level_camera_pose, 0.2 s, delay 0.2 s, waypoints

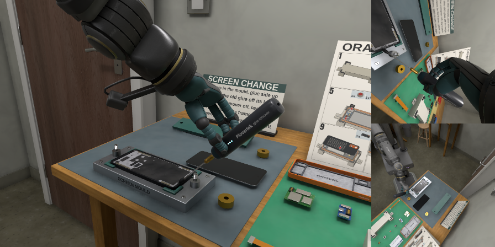R 65 158 358, 49 81 -33, 56 0 83, 21, tips 12 22 104, 19 55 105, 6 55 105. Base. Camera 286, 1 34 94, 100 -2 0
R516540340549581467556500583021t500500500i500500500m500500500 B500500500

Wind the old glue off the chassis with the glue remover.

R516539340549581467556500583007t501517495i499493498m499491496
